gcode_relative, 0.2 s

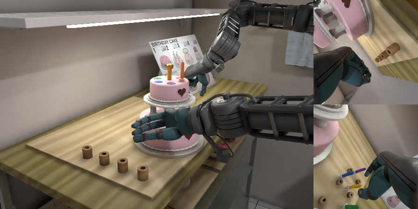R 485 -226 972, -10 -32 -94, 94 -34 1, 22, tips 15 21 124, 15 73 125, 6 44 74, -10 40 66. L 656 197 993, 96 17 -23, -12 96 25, 0, tips 14 -42 124, 21 -52 126, 4 -51 125, -13 -51 122. Base. Camera 596 780 1288, 3 -94 -34, -100 -3 0

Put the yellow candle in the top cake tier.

T1 G91 G1 X-0.1 Y-4.5 Z-11.2 A0.0 B0.5 C-0.1 S16.1
T1 M100 (thumb) 0.0 1.9 0.0
T1 M100 (index) 0.0 -1.8 0.0
